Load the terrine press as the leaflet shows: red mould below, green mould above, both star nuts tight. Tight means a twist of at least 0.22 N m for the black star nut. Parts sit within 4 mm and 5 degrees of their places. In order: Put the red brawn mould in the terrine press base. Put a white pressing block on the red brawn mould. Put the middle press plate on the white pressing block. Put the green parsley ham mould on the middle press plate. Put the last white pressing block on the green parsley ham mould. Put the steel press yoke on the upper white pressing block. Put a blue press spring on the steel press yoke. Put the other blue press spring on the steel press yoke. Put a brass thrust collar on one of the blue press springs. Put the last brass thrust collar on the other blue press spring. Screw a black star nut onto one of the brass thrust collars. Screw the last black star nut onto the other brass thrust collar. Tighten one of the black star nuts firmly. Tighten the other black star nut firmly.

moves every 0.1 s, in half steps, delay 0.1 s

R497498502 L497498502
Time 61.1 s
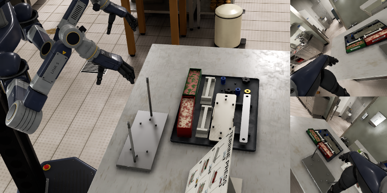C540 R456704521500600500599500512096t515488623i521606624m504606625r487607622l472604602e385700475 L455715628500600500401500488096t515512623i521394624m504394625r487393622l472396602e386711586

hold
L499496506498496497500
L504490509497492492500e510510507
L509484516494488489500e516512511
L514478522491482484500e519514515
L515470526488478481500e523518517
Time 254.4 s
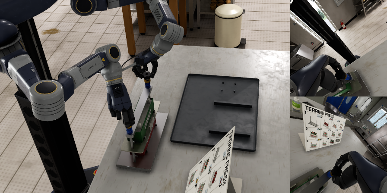C540 R466728493501600500526500403027t517524624i525566625m506566626r490543555l478542550e417667455 L482728557499600500597500477027t514474624i524433626m506433625r490457556l478459551e497671622

Rt500499500i500502500m500502500 L497500502t500502500i500498500m500499500e502492496
R496498501t500498500i500502500m500503500 Lt500502500i500497500m500497500e500492497
R497500500498474501500t499497500i500503500m500503500 L496500501500474500500t500503500i500497500m500496500
R497500500498432501500t499493500i500508500m500508500r500498502l500499502 L496500501500434500500t501507500i500493500m500492500r500502502l500501501e484512555
R496498501500408500500t498495500i499507500r500499503l500499503 L494498502500410500500t501505500m500495500r500501504l500501503
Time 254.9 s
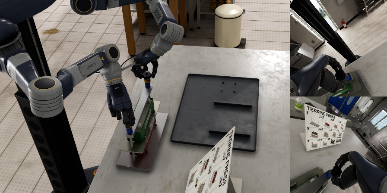C540 R465728493500600500533500406034t518521624i525570626m506570626r490543555l478542550e416663454 L482728557500600500599500485034t514478624i524429626m505429626r490457556l478459551e496672624

R496496501500400500500t498498500m500504499r500498507l501498506e401472450 L494496502500402500500m501497500r500503505
R496496501500400500500l500499504e398466459 L496496501499400498500r500501506l501501506
R496498501500400500500l500500502 L497498500500400500500l500500503
R497498500502410499500r500500502l500500502e411470480 L498500501498412501500r500500504l500500503
R499500498502426499500r500500502 L498500501497428500500l500500502
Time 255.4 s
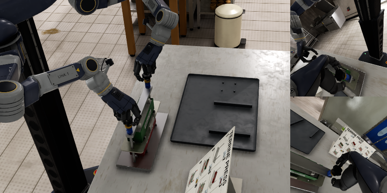C540 R465728493499600499595501469045t515517624i524577626m507576625r490540563l478540556e391656442 L482728557500600501572499569045t515483624i524423626m506424626r490460563l478460557e486674647

R499498498502436499500r500500502 L500498500500438500500i500501499r500500502
R500498500502440499500r500500502l501500501 L500498500500442500500
R500498500502442499500l501500501e484490499 L497500500500444500500l501501501
R499498498499444498500 L496498501500444500500
R499498498499444498500l500499501e486564488 L496498501500444500500e491462514
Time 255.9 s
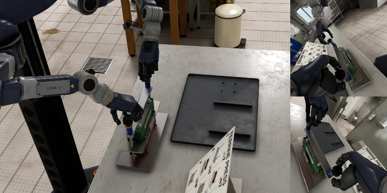C540 R465728493499600500595501531045t515517624i524577626m507576625r490540566l479540558e381649442 L482728557500600500519500598044t515483624i524424625m506424626r490460566l478460559e477671658

R497498500500442500500e489610489 L496500501500442500500e498458507
R497500500502436499500e502626499 L496500501500438500500
R497500500500432500500 L497500500500436500500
R498500501500426500500 L498500501500428500500
R500500503500418500500 L500498500499418498500
